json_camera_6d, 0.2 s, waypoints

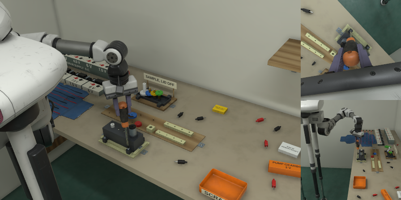R -96 37 1214, 7 84 54, -94 23 -25, 31. Camera 892, -6 -84 -55
{"arm": {"position": [-0.096, 0.037, 1.214], "rotation": [0.333, 0.488, -0.807, -0.941, 0.231, -0.248], "gripper": 0.031}}

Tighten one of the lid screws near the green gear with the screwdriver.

{"arm": {"position": [-0.094, 0.041, 1.216], "rotation": [-0.026, 0.544, -0.839, -0.997, 0.042, 0.058], "gripper": 0.022}}
